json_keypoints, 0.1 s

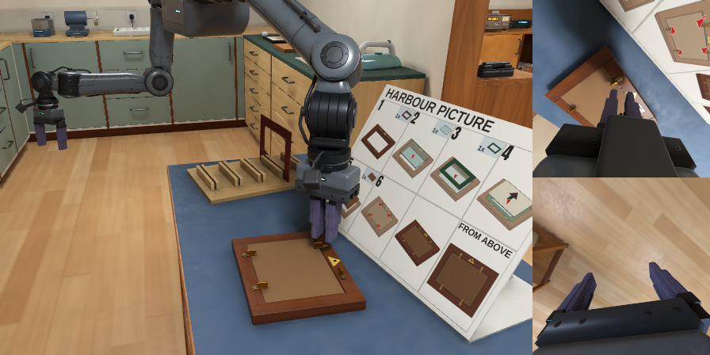R 461 -269 790, 7 9 -99, 57 -82 -4, 94. L 86 826 913, 0 0 -100, -50 87 0, 16. Base. Camera 495 1423 1319, -41 -82 -39, -89 45 0
{"right": {"points": [453.0, -279.3, 909.3, 428.6, -221.8, 792.0, 493.3, -315.6, 788.0]}, "left": {"points": [85.7, 826.7, 1033.2, 76.6, 842.1, 913.2, 94.7, 810.8, 913.3]}, "base": [0.0, 0.0, 0.000]}

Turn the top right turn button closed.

{"right": {"points": [452.9, -279.2, 909.5, 428.4, -221.8, 792.2, 493.2, -315.6, 788.2]}, "left": {"points": [87.5, 840.1, 1033.2, 73.7, 851.5, 913.2, 101.4, 828.4, 913.2]}}
